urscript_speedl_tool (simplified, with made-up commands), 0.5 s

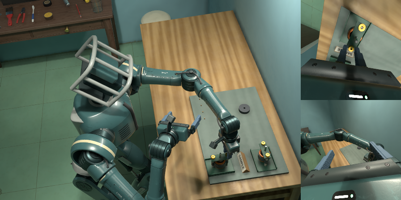R 12 1203 965, 43 25 87, 90 -21 -39, 110. L 196 1518 996, -1 100 1, -31 -1 95, 24. Base. Camera 1635, -7 75 66, 100 10 0

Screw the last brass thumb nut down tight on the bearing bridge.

right: speedl(in_tool([0.000, 0.000, 0.000, 0.00, 0.00, 0.00]), a=5)
right: rq_move(0)
left: speedl(in_tool([0.000, 0.000, 0.001, -0.01, 0.00, -2.00]), a=5)
left: rq_move(199)
set_base([0.000, 0.000, 0.000])
